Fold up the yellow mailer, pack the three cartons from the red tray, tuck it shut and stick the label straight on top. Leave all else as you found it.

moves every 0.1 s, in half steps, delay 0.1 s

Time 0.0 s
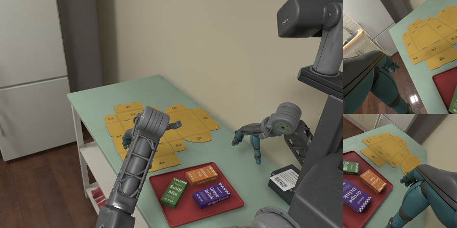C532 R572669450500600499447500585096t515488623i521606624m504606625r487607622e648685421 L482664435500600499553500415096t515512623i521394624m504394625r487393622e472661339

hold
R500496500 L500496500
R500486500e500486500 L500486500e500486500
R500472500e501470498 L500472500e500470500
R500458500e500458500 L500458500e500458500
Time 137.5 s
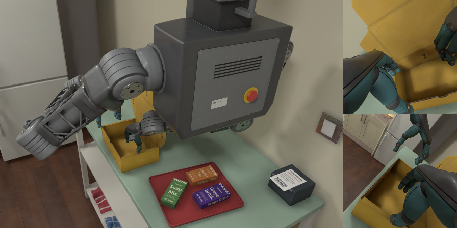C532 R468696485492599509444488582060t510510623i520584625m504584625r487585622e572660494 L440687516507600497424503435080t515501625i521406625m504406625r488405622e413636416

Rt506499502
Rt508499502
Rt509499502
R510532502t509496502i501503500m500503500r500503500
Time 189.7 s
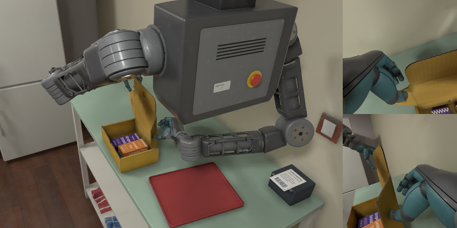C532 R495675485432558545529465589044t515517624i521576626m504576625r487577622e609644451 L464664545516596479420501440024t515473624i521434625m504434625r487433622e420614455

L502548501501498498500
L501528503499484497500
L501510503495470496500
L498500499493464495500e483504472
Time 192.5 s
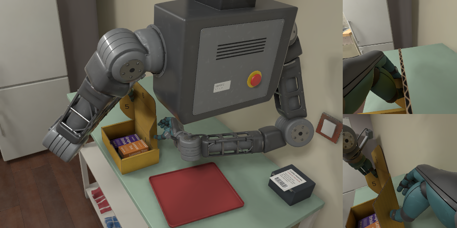C532 R495675485432558545529465589044t515517624i521576626m504576625r487577622e609644451 L461671539528588539569510428000t513464622i520453623m504444625r487433621e433640417

Lt505473488i499516492m501513494
L500500500500498500500i499517492m500513494
Lt504472487
Rt501500501 Lt505471487i499518491m501513494r500502500
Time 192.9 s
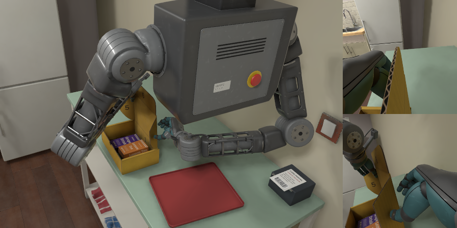C532 R495675485432558545529465589044t515517624i521576626m504576625r487577622e609644452 L461671538524588541574510433000t514464623i520453624m504446625r488436620e435641417

hold
R498500499501498498500t501490501i500509500m500510500r500509500
R496500498502496496500t501478499i500518500m500518500r500518500
R494500498502494494500t501475498m500517500
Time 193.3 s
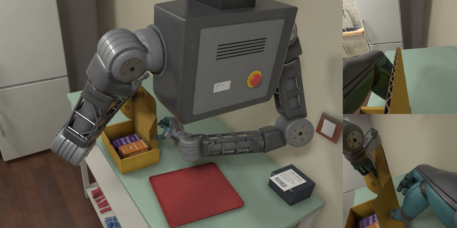C532 R494675485432559545527464589060t515509625i521584626m504584626r487585622e609644452 L461670538525588541574510433000t514464623i520453624m504446625r488436621e435641417

R493500501t500480497
R491498505t500494499
R491498507t500504501
R491498505t500507501
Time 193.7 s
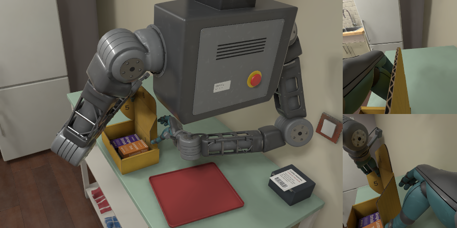C532 R493675485433560544525463589087t515493623i521594626m504594626r487595622e608644452 L461670538525588541574510433000t514464623i520453624m504446625r488436621e435641417

R491498507t500507501
R490498509t501506501
R489498511t501505501
R488498513t501505501
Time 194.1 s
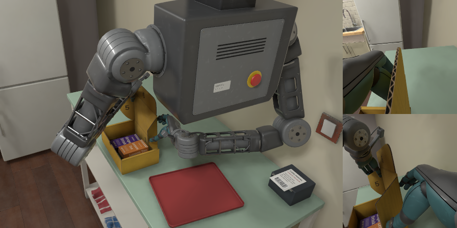C532 R491674487433560544525463589082t514498624i521594626m504594626r487595622e606645452 L461670538525588541574510433000t514464623i520453624m504446625r488436621e435641417

R488498514t501505501 Lt504471487i499519490m501513494r500502500
R488498514
R487498516
R487498516t502505500
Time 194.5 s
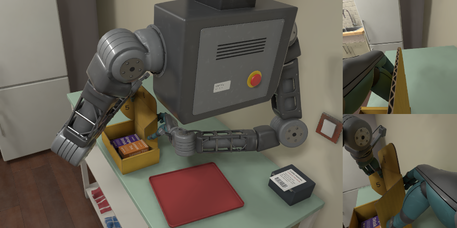C532 R488674490433560544525463589081t514499625i521594626m504594626r487595622e604646453 L461670538525588541574510433000t514464623i520453624m505447625r488437621e435641417

R487498516 Lr500503499
R491498511
R495498507
Rt503504501
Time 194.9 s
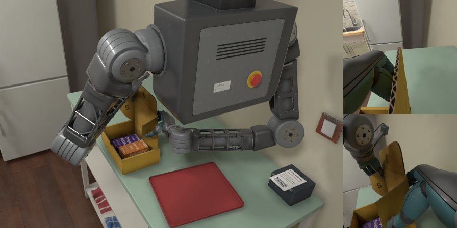C532 R486674492433560544525463589080t514500624i521594626m504594626r487595622e602646454 L461670538525588541574510433000t514464623i520453624m505447625r488438621e435641417

hold
hold
R493500497504500495500t504504501 L494504493503492493500
R486502492507500488500 L486506488506482485500
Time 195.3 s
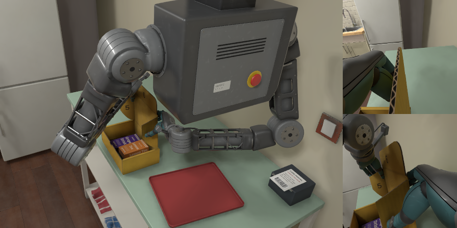C532 R486674492433560544525463589080t514500624i521594626m504594625r487595622e602647454 L461670538525588541574510433000t514464623i520453624m505447625r488438621e435642416

R481504488509500482500 L479508483508476480500
R479506487511500479500 L479510483509474478500
R480508490512500481500 L481510484508476480500
R482506491509502484500t503502500 L484510485508478481500
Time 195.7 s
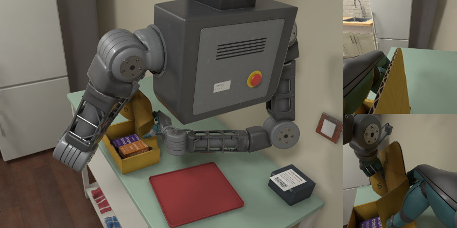C532 R483675490441564548519453586079t515501625i521594626m504594625r487595622e596647452 L458671535529581550585502447000t514464623i520453624m505447625r488438621e439644410

R491504496506502490500 L490508492
hold
R500500500t502501500 L498504499498498499500
hold
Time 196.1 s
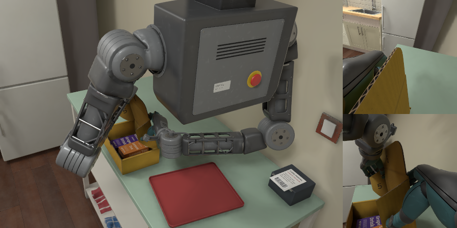C532 R481676489445566551517448584079t516500624i521594626m504594625r487595622e594647451 L456672534531578554588498453000t513463623i520453624m505447625r488438621e441644408

hold
Rt501501500 L501504498500498500500
R498502499501500498500 L497506497501498498500i498519489m500512493r500501500
R489506495504500491500 L490512494505496489500
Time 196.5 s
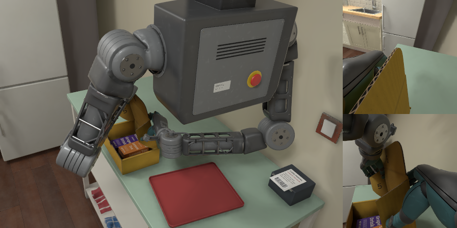C532 R481676489445566551517449584079t516500624i521594626m504594625r487595622e594647451 L456672534531578554588498453000t513463623i520453624m505447625r488438621e441644408

R481510492509500482500t501501500 L479518487508492480500e494494472
R479512489513500479500 L474522483512494477500e491492464
R480512490513500477500 L476524484512496477500e489490463
R480514490513500477500t501500501e462506508 L477526487512498477500
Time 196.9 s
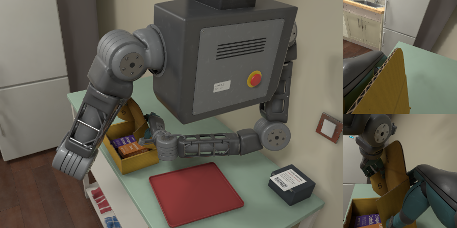C532 R478678488454569556508440580080t516500624i521594625m504594625r487595622e588648449 L452674532541568561588488455000t513464623i521454624m505447625r488438621e438642402

R480514490513500477500t500500501e461508523 L479526487512498477500
R482516491513500477500e461508532 L479528487513498477500
R482516491511500479500e463506528 L481528488513498479500
R484516491506498481500t500501500i500499500r500495500e472506521 L481530488511498479500
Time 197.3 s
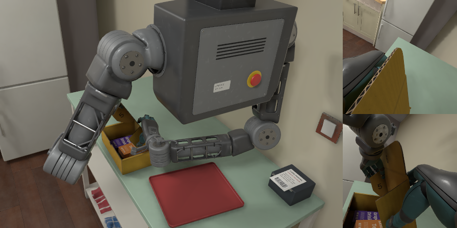C532 R474681486466570563498433574080t515499625i521594626m504594625r487595622e580649455 L448678530551554567585478453000t513464623i521454624m505447625r488438621e436640396

R487514490498494484500t500507501i500496501m500498500r500494500e486504518 L483530489512498477500
R489510489487488488500e500504522 L485532490512498477500
R489508491480486492500e508506529 L485532490512498477500
R490508492477486493500t501504500e510506530 L487532490512498477500
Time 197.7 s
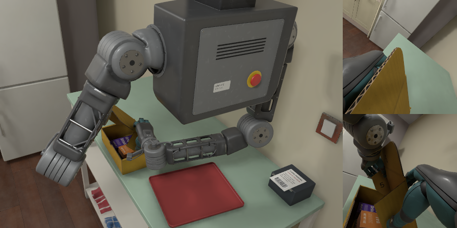C532 R472684484468575557488437576076t514502625i521592626m504593625r487589622e579650459 L445682528558541570581470450000t513464623i521454624m505447625r488438621e433637393

R490510492479486494500e511504522 L488534493512498477500
R492510493479484494500i500498500 L490534494511498479500
R494510493480486492500t501503500m500499500r500499500 L491532494512500481500t503479492i498513494m500509496
R498506495487492495500t500495499i500503499m500502500r500506500 L495520496514504493500t501494498i499504498m500503499r500501500
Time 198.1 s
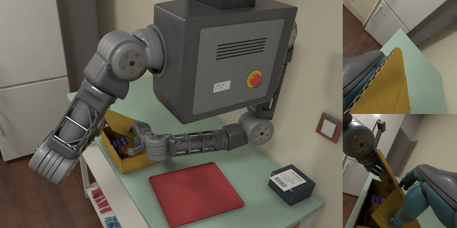C532 R470686482467585542477450583072t515505625i521591626m504592626r487589622e581651462 L442687526563524574576462447000t514464623i521454624m505447625r488438621e429635394

L499510497517510505500t500501500i500499500m500499500r500499500
L503504499519514512500t500503500i500496500m500497500r500496500
L503504499521516513500t500505500i501494500m500494499r500494500
L500502500521516513500t500510500i501483501m500489499r500490500
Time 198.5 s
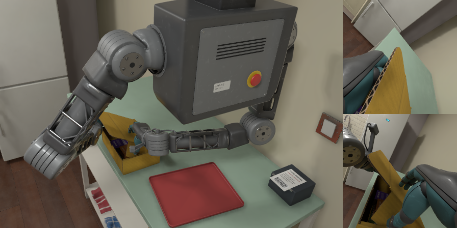C532 R470686481467587538474454585080t515500624i521594625m504594626r487595622e581651462 L442689526570516570571473435005t514467623i521449624m505443626r488434621e425633398

L498500499521516513500t501507501i500482500r500495500
L497498501521516513500t501502500i499488500m499495500r500501500
L496498498519514512500t501498500i499497500r500507500
Ri501499500 L480492490512508507500t501497500
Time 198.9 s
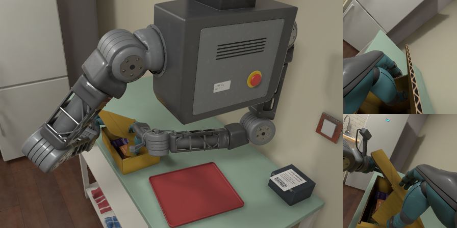C532 R470686481467587538474453585080t515500624i521595625m504594626r487595622e582651462 L442688525576513564565490425023t515472624i521434625m504435625r488432621e423632402

L461484478t500508501i500493501m500491501r500494500
L446478469501502503500t500521501i500480501m500481501r500480500
L439474469500504504500t500532500i500469500m500475501r500468500
L427468473504508510500t500529500i500472500m500472500r500473500
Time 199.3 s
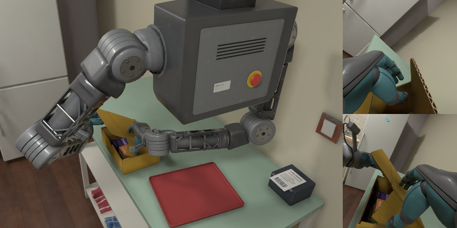C532 R470686481467587538474453585080t515500624i521595625m504594626r487595622e582651462 L434685521577513563564493423046t515483625i521422626m504423626r488422622e417627399

R498502499498498499500i500498501 L419462476508514518500t500519499m500480499r500482500
R496506498489492495500 L423466477511518526500i500493499m500488499
R494512498480486492500 L437474479512520529500r500497500
R493520497473484491500 L461488478510522528500
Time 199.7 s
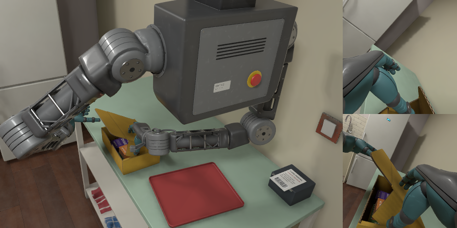C532 R469687480468589532471458586080t515500624i521595626m504594626r487595622e583651462 L419679515580521556556506417093t515508624i521399626m504399625r488398622e410618400

R493524497473482491500 L479494478511522531500
R494526500473482491500 L493502475511522531500
R495526502473482491500i500497500 L499504476512522529500
R495526502474482489500 L503506477512522529500
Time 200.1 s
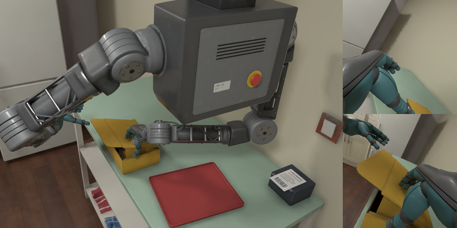C532 R468693479471595509456479587080t515500624i521594626m504594625r487595622e584651465 L415679510583535544537525410094t515508624i521399625m504398625r488398622e407616402

R497524503478484491500i500499500 L503506477511522531500
R497516501486490497500i500502500 L505508476511522531500
L505508476511522531500
R501502498498500499500 L505506476511522531500
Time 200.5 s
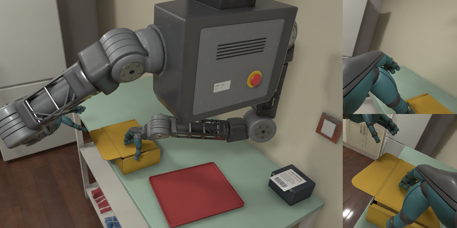C532 R468696479474597497449489585080t515500624i521594626m504595625r487595622e585651467 L416681504579550535515539409094t515508624i521399625m504398625r488398622e406614402

L503506476511522531500
L503506476511522531500
L507508477512524529500
Rm500499500 L505508476512522529500
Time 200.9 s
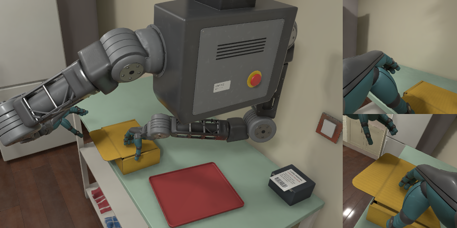C532 R468696479475597497449489585080t515500624i521594626m504595625r487595622e585651467 L416682500573562528494547412094t515508624i521399625m504398625r488398622e405612402

L506508474511522531500
Rm500498500 L506508474510522530500
L507506477511522531500
L505506476511522531500
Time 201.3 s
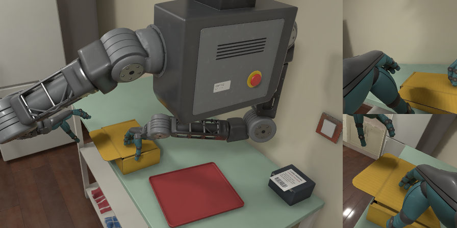C532 R468696479475597497449489586080t515500624i521594626m504595625r487595622e585651467 L417684494562575523470550419094t515508624i521399625m504398625r488398622e404609400

L507508473511522531500
L509510473511522531500
L511514474512522529500
L514518476512522529500
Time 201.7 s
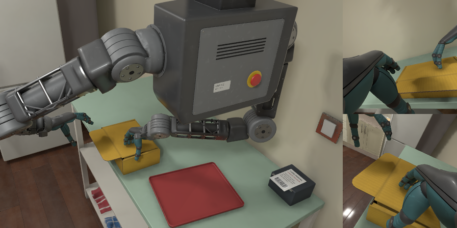C532 R468696479475597497449489586080t515500624i521594626m504595625r487595622e585651467 L418687488546586521445547431094t515508624i521399625m504398625r488398622e402605397

L520526478510522530500
L526534478510520528500
Rm500497500 L525536482510518523500
L518524488506510513500
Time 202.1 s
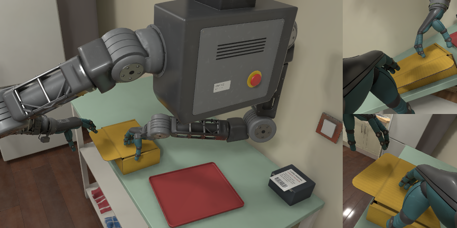C532 R468696479475597497449489586080t515500624i521594626m504595625r487595622e585651467 L422692485533592522429540443094t515508624i521399625m504398625r488398622e402604395

L508508497502504505500
Rm500498501
hold
L498504499
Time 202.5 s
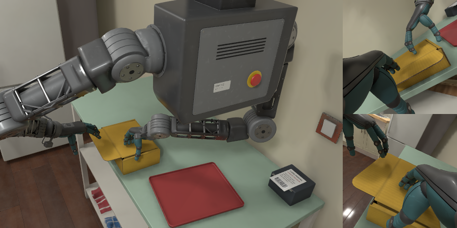C532 R468696479475597497449489586079t515500624i521594626m504593625r487595622e585651467 L423695484530593523425538446094t515508624i521399625m504398625r488398622e403604395

L496516498
R503500503498500499500m500499500 L496530498
R512496518494498498500e513500520 L498536499
R525490538490494498500t500506500i500497500m500495500r500496500 L500536500
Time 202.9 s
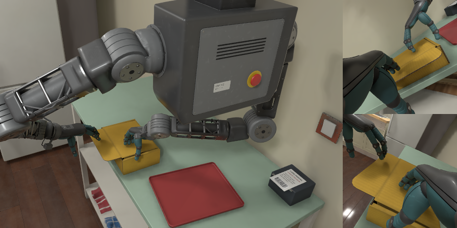C532 R469695480475597495449491585079t515500624i521594626m504593626r487595622e585651468 L422700483530593522425538446094t515508624i521399625m504398625r488398622e404608396

R539484563488492497500 L501528503
R546482579487492495500t500506500m500495499r500496500 L502520501
R540490592i500497499r500496500 L500516500
R532498597496498498500t500502500i500497500m500498500r500496500e529492561 L500516500
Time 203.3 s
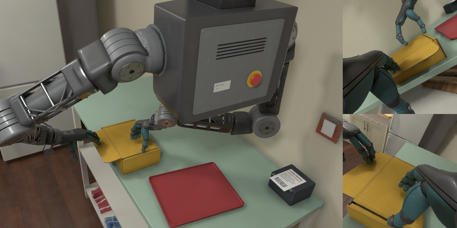C532 R476693492478597487445498583069t515505624i521591626m504588625r487591622e593650478 L422703483531592523425538446095t515508624i521398625m504397625r488398622e405611398

R524504594i500496499 L502518501497500501500
R520506584t500505500i500499500m500499500 L502520501
R514514555t500501500i500498500m499500500 L503520499m500502501
R509520532m500501500 L503524499m499503501
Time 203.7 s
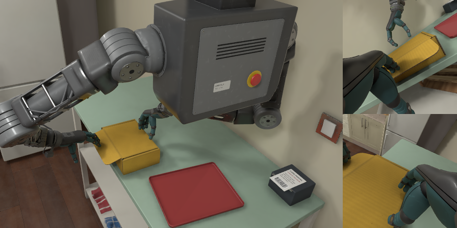C532 R481694511478597486444499583063t515509624i521588625m504586625r487588622e597649488 L422706484531592523425539446096t515508624i521398625m505395624r488398622e406613400

R507522509t500498500i500499500m500501500 L503532499m499504501
R506520502 L503542499m499506501
R505512498 L503552499m499508501
L504554500m499508502
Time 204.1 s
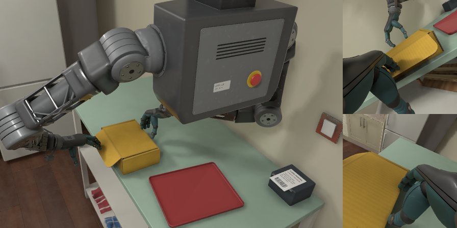C532 R482697513477596487444499583065t515507624i521586625m504587625r487588622e598649488 L422713484531592523425539446096t515508624i521396624m504398625r488398622e409617403

L517546507m500503501
R503510497 L529534514i500505502m500498500
L541514517i500507502
L548496520i500506502
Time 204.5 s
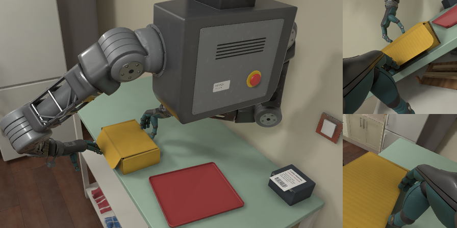C532 R481697513477596486444499583066t514506624i521586625m504587625r487588622e598649488 L423718485532592523426539446093t515508624i521399625m504401626r488398622e411621406

Ri500501501 L531466515m501496499
Rt502501501 L521450511499502502500i501496499m501492499
Rt503501501 L520446508i501495499m501491499r500497499
Ri501502500 L515446506i501495499m502491499
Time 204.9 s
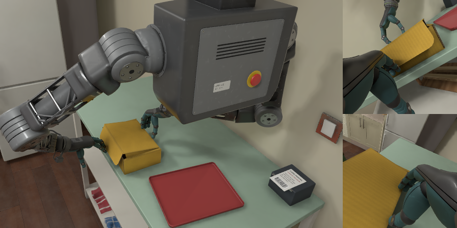C532 R482697513477597487445498583066t513506624i521586626m504587625r487588622e598649488 L429712487530593522425537445090t515508624i521402626m503403625r488399622e408616402

Rt503502500 L513446505m502490499
Rt502505500i500499500m500498500 L515450506i500496499
Rt501512500i500495500m500496500 L529468514i500496499m502491499r500501500
Rt501514499i500494500 L537490519
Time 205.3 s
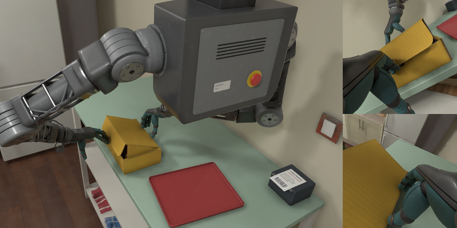C532 R482696514476596488445496583062t515508625i520584625m504586625r487588622e599648488 L431702489530593522425537445094t515508624i521399626m504400625r488397621e405611399

Rt500509500i501497501m500498500 L534514516m501492499
Rt501501500i501499501 L520528508
Rt500495500i501500501m500501500 L510522502i499500500
Rt500494500i501501500m500502500 L505510498
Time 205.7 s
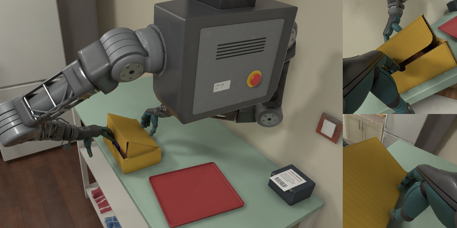C532 R482696514476596488445496583051t515518624i520583625m504584625r487588622e598648488 L436705492531593522425538446096t515508624i521396625m505395625r488396621e407614402

Rt500493500 Li500502500m500497499
Rt500495500i501502500 Lm500498500r500503501
R500514489t500504500i501492500m500493500r500487500 Li500503501m500499500r500504502
R494494487498500495500t501517498i500486499m500490499 Lm500499500
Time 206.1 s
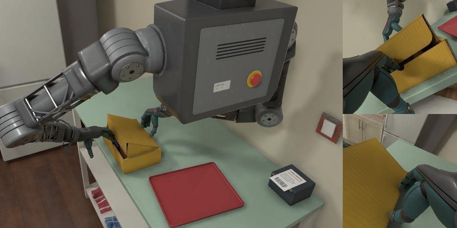C532 R482696514476596488445497583057t515513624i520584625m504584625r487585622e598649488 L436705492531592523425538446096t515508624i521397625m504395625r487395621e407614402

R482472482503500493500t502530494i500479498m500487498 Lm500499500r500505502
R449454466513504490500t503533490i500477496m500488497r500495500e434512486 Lm500500499
R422446458523508486500t503526491i500482496m500488498r500497500e398512474 Li500503501r500505501
R409444448528510485500t499483505i501507503m500500502e380508466 Lm500500499r500505501
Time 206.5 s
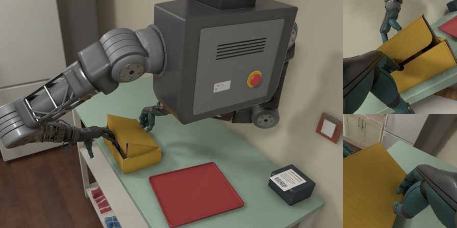C532 R473688508483598497447493585002t518547616i521559621m504569622r487574622e586651485 L436705492531592523425538446095t515508624i521398625m504397625r487396622e407614402

R416450451529510486500e384498466 Li500503500m500499500
R434468460523508490500e408494478
R462488476513506494500e447492493 Lr501505501
R488500493 Lm500499500
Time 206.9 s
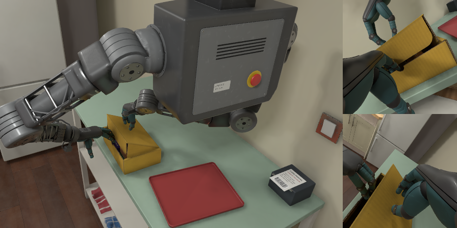C532 R460681501490599513451484586033t515523624i521571626m504572625r487573622e568650480 L436705492531592523425538446094t515508624i521400625m504398625r487397622e407614402

R500502500501500498500
Li500500501
Lm501499500
L500500500500500500500r500504500
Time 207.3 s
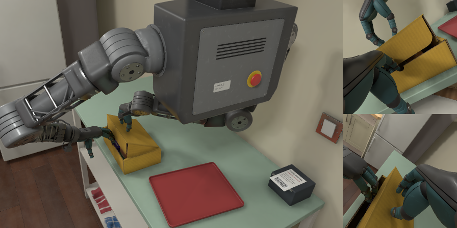C532 R460681501491599514451483586035t515522625i521571626m504572625r487573622e567650481 L436705492531592523425538446095t515508624i521398626m504398625r488398622e407614402

Li500501500
Lr500504500
hold
Li500499499
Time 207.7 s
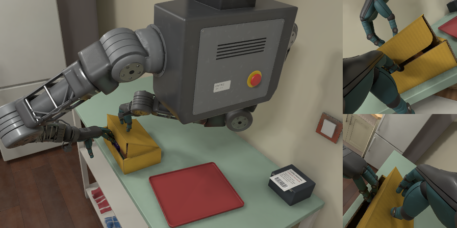C532 R460681501491599514451483586035t515522625i521571626m504572625r487573622e567650481 L436705492531592523425539446093t515508624i521400626m504399625r487399621e407614402

R499500497 L501504498
R495500496503500499500e492498510 L503508497497500503500i500498499r500502501
R490506494e488496519 L504510495i500497498
R488522493e484494528 Li500497498r500501501
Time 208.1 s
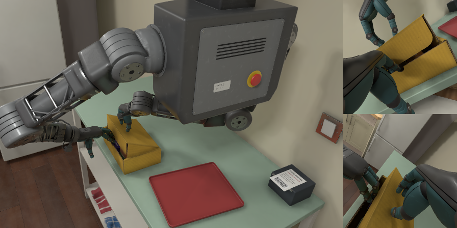C532 R459682501491598515451482586035t514522625i521571626m504572625r487573622e566649482 L436706491531593522425538446093t515508624i521400626m504399625r487399622e407614402

R490530494e487494527 L502498496i499497498
R491526494e490494524 L499476497499502502500i499495497m500496500r501502500
R494520498e492494519 L490464492i499493496r501502500
R494518498e493494517 L476466486i500495498m500493499
